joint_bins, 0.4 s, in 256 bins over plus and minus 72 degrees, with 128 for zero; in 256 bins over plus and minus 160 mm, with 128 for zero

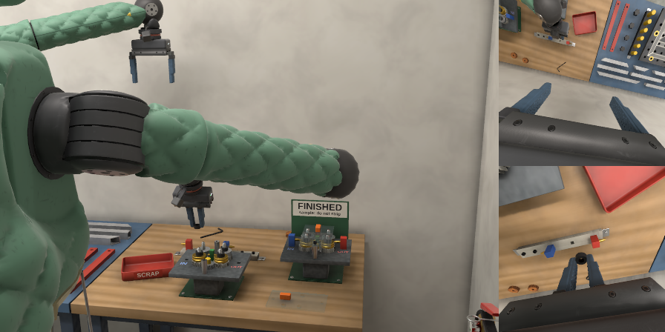R joints 67 44 -84 107 56 -78 65, 783 -171 115, 28 0 -96, 0 100 0, 19. L joints 102 18 -85 73 -82 101 -123, 900 -17 540, 0 0 -100, 0 100 0, 110. Torso joints 838. Base. Camera -766 -657 718, 95 19 -26, 19 -98 -3

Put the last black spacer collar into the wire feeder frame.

127 142 128 149 127 125 135 0 128 128 128 128 128 128 128 255 128 128 128 128
